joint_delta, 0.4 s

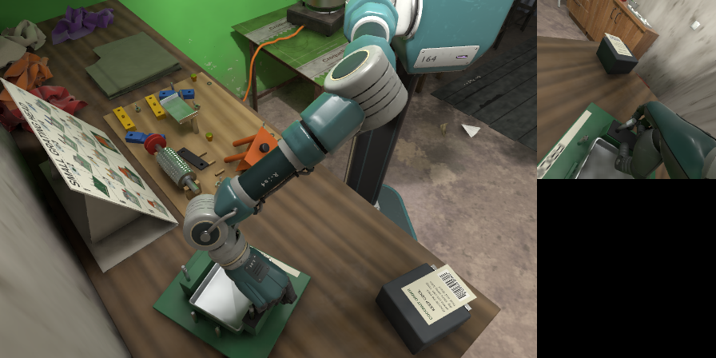R joints 100 13 127 68 92 83 45, 544 -427 857, -1 -1 -100, 58 82 -1, 13, tips 17 27 107, 17 66 108, 6 45 63, -10 42 56, -22 42 51. Torso joints 666. Base. Camera 838 -437 1556, -64 4 -77, 8 100 -2

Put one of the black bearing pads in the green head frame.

R500500500500500500500503t500497500i500503500m500500500r500499500l501499501
